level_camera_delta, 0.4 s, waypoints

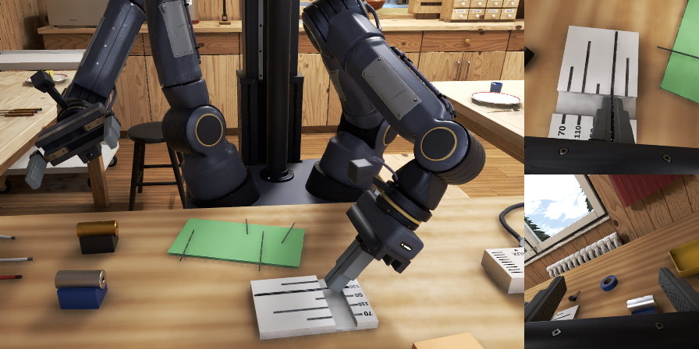R -268 238 576, 28 7 -96, -88 41 -23, 110. L 102 381 490, -58 81 -8, -14 0 99, 1. Camera 1206, 0 41 91, 100 0 0

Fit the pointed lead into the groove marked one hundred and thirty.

R500500500500500500500 L502503500500500500502
